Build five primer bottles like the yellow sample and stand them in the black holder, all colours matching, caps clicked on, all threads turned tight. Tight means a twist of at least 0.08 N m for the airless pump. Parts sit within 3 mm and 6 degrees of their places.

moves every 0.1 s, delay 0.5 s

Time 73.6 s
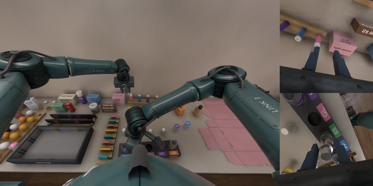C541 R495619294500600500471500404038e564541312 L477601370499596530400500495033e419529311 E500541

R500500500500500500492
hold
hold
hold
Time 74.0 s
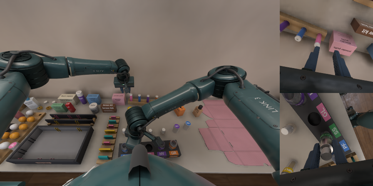C541 R495619294500600500470500404029e564541312 L477601370499596530400500495033e419529311 E500541

R500502500
R500503500500504500500
R500503500500523500500
R500503500500544500500
R500503500499555500500
R500503500499558501500
R500503500500558501500
R500503500500558500500
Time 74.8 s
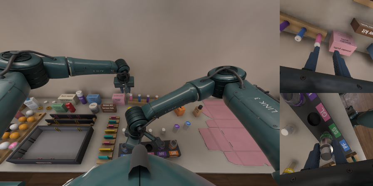C541 R495619294500600500458500409028e564542312 L477601370499596530400500495033e419529311 E500541

R500503500499558500500
R500503500499558501500e503511498
R500503500500558501500
R500503500500558501500
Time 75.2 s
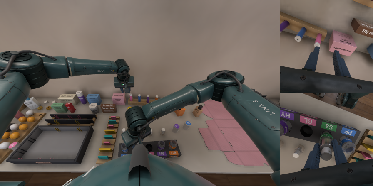C541 R495619294500600500406500466028e566546312 L477601370499596530400500495033e419529311 E500541

R500503500500558501500
R500503500499558501500
R500503500499558501500
R500503500500559501500
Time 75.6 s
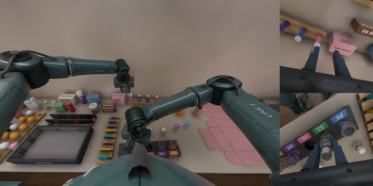C541 R495619294500600500411500546028e566550311 L477601370499596530400500495033e419529311 E500541

R500503500500558500500
R500503500500557500500
R500503500499558501500
R500503500500558501500
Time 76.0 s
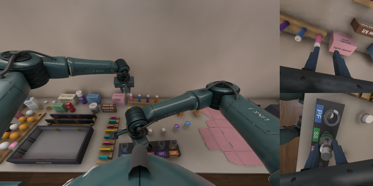C541 R495619294500600500474500597028e568555310 L477601370499596530400500495033e419529311 E500541

R500503500500558501500e501514495
R500503500500557500500
R500503500499558501500
R500503500499558501500
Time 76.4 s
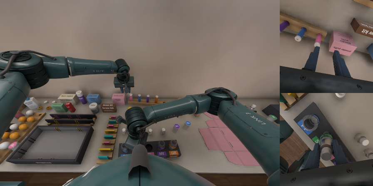C541 R495619294500600500553500585028e568561308 L477601370499596530400500495033e419529311 E500541

R500503500500558501500
R500503500500558500500
R499503500500558500500
R500503500499555501510
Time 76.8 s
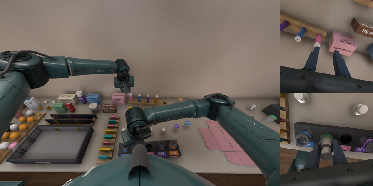C541 R495619294500600500598500518028e569567306 L477601370499596530400500495033e419529311 E500541

R500503500500535501508
R500503500500515501500
hold
R500498500500500500500
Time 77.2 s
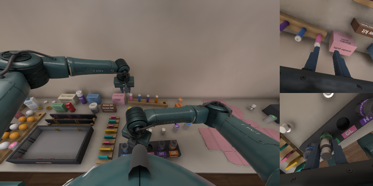C541 R495619294500600500586500449028e569573304 L477601370499596530400500495033e419529311 E500541

R500488500
R500479500500496500500
R500483500500477500500e500472514
R499493500500457500500e502468515
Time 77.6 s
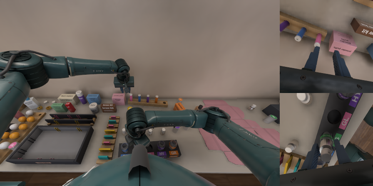C541 R495620294500600500557500418036e568578301 L477601370499596530400500495033e419529311 E500541

R500499501500446499500
R500501500500445500489
R500500500501444500500
R501500499501444500500
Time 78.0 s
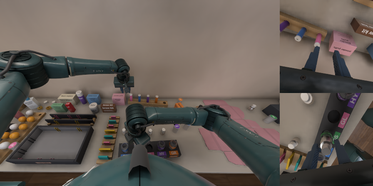C541 R495614294499600500561500421036e568576302 L477601370499596530400500495033e419529311 E500541

R500500499500444500500
R500500500500443499500
R500500501500444499500
R500500500500443500500
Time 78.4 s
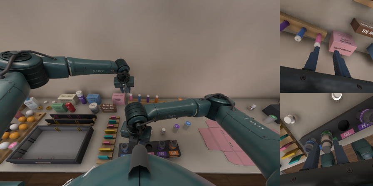C541 R495614294500600500599500486028e568565307 L477601370499596530400500495033e419529311 E500541

R500500500500443500500
R500500500500444500500
R500500500501444500500
R500500500500444500500
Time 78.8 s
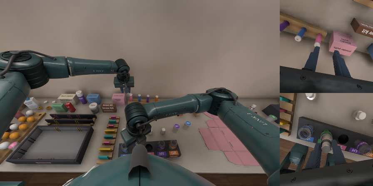C541 R495614294500600500572500569025e568559309 L477601370499596530400500495033e419529311 E500541

R500500500500444500500
R500500500500445500500
R500500500501444500500
R500500500500447500500
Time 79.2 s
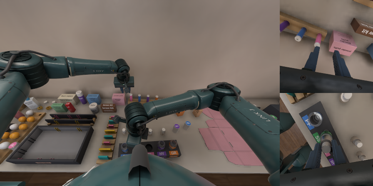C541 R495614294500600500499500600025e568554310 L477601370499596530400500495033e419529311 E500541

R500500500500466499500
R500500500500487500500
R500500500500498500500
R500500500500500500488
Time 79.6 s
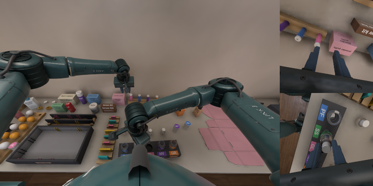C541 R495614294499600500427499568025e568550311 L477601370499596530400500495033e419529311 E500541

hold
hold
hold
hold
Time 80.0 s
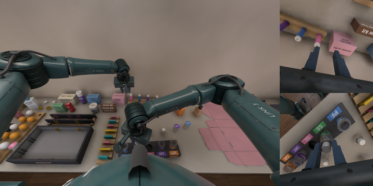C541 R495614294500600500410500543025e567548311 L477601370499596530400500495033e419529311 E500541

R500500500500500500494
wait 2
R500508500
R500514500500504500500
R500516500500523500500
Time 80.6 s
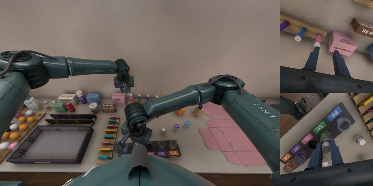C541 R495614294500600500410500543018e567548311 L477601370499596530400500495033e419529311 E500541

R501514500499543500500
R501513500499554501500
R501513500499557501500
R501513500500557501500
R500513500499558500500
R500513500499558500500e502517496
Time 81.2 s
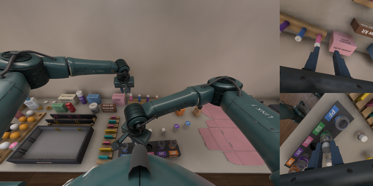C541 R494615295500600500427500568018e567551311 L477601370499595530400500495033e419530311 E500541

R501513500499557501500
R501513500499556501500
R501513500499557501500
R500513500499557500500
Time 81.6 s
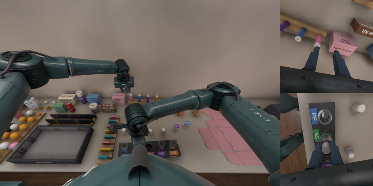C541 R494615295500600501489499599018e568555311 L477601370499595530400500495033e419530311 E500541

R500513500499557500500
R500513500499557501500
R501513500499556501500
R501513500499557501500
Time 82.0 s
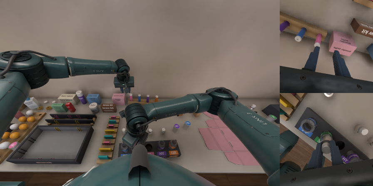C541 R494615295500600500565500576018e568560309 L477601370499595530400500495033e419529311 E500541

R500513500499558501500
R500513500499559501500
R500513500499555501500
R500513500499535501500
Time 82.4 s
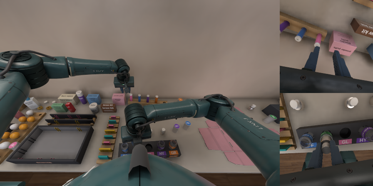C541 R494615295500600500600500497018e568568307 L477601370499595530400500495033e419529311 E500541

R500513500499515501500
hold
hold
R500506500
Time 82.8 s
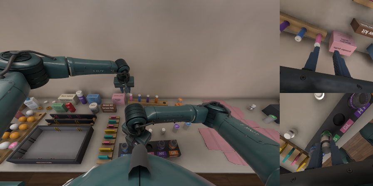C541 R494615295500600501568500427018e567575303 L477601370499595530400500495033e419529311 E500541

R500501500500501501512
R500500500
hold
hold
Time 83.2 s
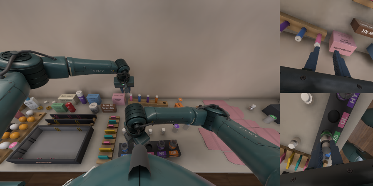C541 R494615294500600500558500419018e567576303 L477601370499595530400500495033e419529311 E500541

R501497500e501495502
R502484501499499500500e503479510
R507470501499497501500e508464515
R525470502499495502500e529463508
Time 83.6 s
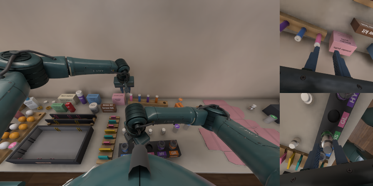C541 R495615294500600500558500418030e567576302 L477601370499596530400500495033e419529311 E500541

R544480502498493502500e550477494
R555488503498493502500
R558495504498494501518
R557499504498495501500
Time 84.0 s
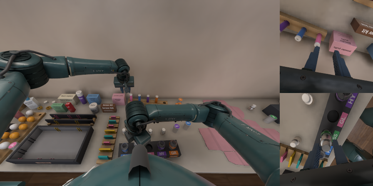C541 R496608294499600500559500419030e569568306 L477601370499596530400500495033e419529311 E500541

R558500503498494501500
R558500501498494501500
R558500499498494501500
R558501498498494501500
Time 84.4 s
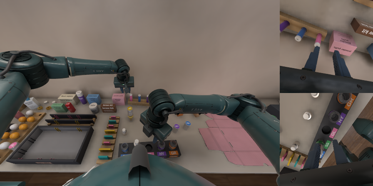C541 R516602295496600497566501425030e592561299 L477601370499596530400500495033e419529311 E500541

R559501497498493501500
R558500496498493501500
R557500496498494501500
R559500495498494501500
